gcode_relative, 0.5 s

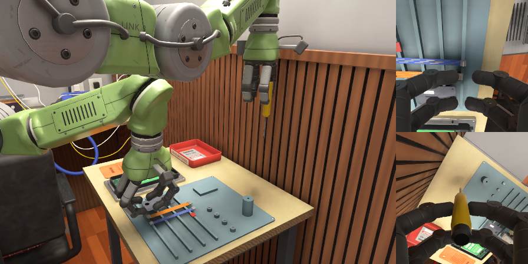R 627 -87 1061, 0 0 -100, -89 -46 0, 11, tips 19 -14 130, 18 13 131, -18 6 130, -18 -6 130. L 376 -7 861, 1 12 -99, -99 13 0, 14, tips 19 18 131, 18 -12 130, -18 -12 130, -18 12 130. Base. Camera 116 -478 1218, 61 72 -34, 76 -65 0

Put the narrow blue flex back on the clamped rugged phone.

T1 G91 G1 X0.0 Y0.0 Z0.0 A0.0 B0.0 C0.0 S0.0
T2 G91 G1 X0.0 Y0.0 Z0.0 A0.0 B0.0 C0.0 S8.7
T2 M100 (thumb) 0.0 -4.3 0.2
T2 M100 (index) 0.0 -0.4 -0.3
T2 M100 (middle) 0.0 0.6 0.3
T2 M100 (ring) 0.0 0.8 -0.2
